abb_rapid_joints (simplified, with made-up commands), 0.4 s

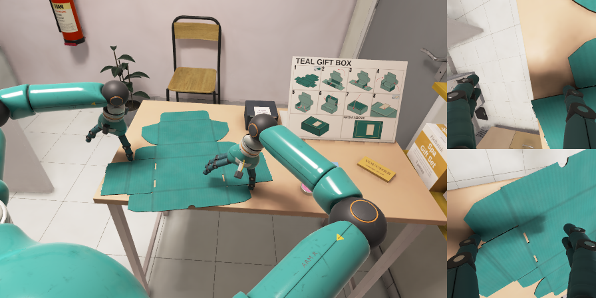R joints 120 59 -76 90 107 -73 -47, 577 -64 40, 3 34 -94, -23 92 33, 126, tips 0 -75 146, 12 74 147, -12 74 147. L joints 119 81 -81 102 -91 102 -37, 525 353 39, -4 32 -95, 11 -94 -33, 126, tips 0 76 146, 12 -74 147, -12 -74 147. Torso joints 312. Base. Camera 25 -269 667, 70 29 -66, 41 -91 4
T_ROB_R: MoveAbsJ [119.5,59.2,-75.9,90.0,106.6,-73.2,-46.8], v10, fine, tool0;
T_ROB_R: g_MoveTo 126.1;
T_ROB_R: Set_thumb [0.0,-74.8,145.7];
T_ROB_R: Set_index [11.5,73.6,146.7];
T_ROB_R: Set_middle [-11.5,73.7,146.7];
T_ROB_L: MoveAbsJ [118.7,81.4,-80.8,101.9,-90.9,101.7,-37.1], v10, fine, tool0;
T_ROB_L: g_MoveTo 126.1;
T_ROB_L: Set_thumb [0.0,75.6,145.7];
T_ROB_L: Set_index [11.5,-74.0,146.6];
T_ROB_L: Set_middle [-11.5,-74.0,146.6];
Set_torso [311.9];
Set_base [0.0,0.0,0.0];

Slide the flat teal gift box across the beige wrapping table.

T_ROB_R: MoveAbsJ [119.2,67.1,-76.8,103.4,110.6,-72.9,-39.9], v200, fine, tool0;
T_ROB_R: Set_thumb [0.0,-72.4,146.6];
T_ROB_L: MoveAbsJ [120.2,80.4,-82.4,106.0,-90.2,102.1,-34.9], v60, fine, tool0;
T_ROB_L: Set_thumb [0.0,78.6,144.4];
Set_torso [311.0];
